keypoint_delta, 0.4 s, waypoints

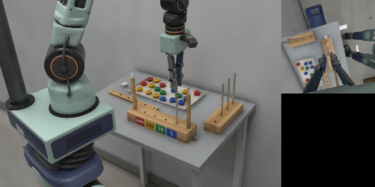R 86 560 1073, 0 100 0, -62 0 -78, 17. Base. Camera 781, -3 49 87, 100 7 0

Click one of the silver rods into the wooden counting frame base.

R501496500488500487509500513 B500500500
